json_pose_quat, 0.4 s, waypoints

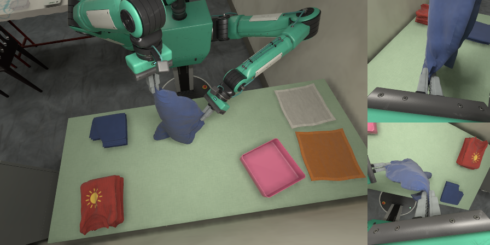R 597 -137 530, 14 -13 -98, 47 -86 18, 4. L 600 26 266, 37 -68 -64, -92 -35 -16, 4. Base. Camera 916 -61 947, -41 0 -91, 14 99 -6
{"right": {"position": [0.597, -0.137, 0.530], "rotation": [0.082, 0.963, 0.250, 0.051], "gripper": 0.004}, "left": {"position": [0.600, 0.026, 0.266], "rotation": [0.178, 0.723, -0.543, 0.387], "gripper": 0.004}, "base": [0.000, 0.000, 0.000]}

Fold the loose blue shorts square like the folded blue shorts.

{"right": {"position": [0.595, -0.150, 0.526], "rotation": [0.107, 0.924, 0.358, 0.082], "gripper": 0.007}, "left": {"position": [0.598, 0.068, 0.305], "rotation": [0.097, 0.726, -0.585, 0.348], "gripper": 0.006}}
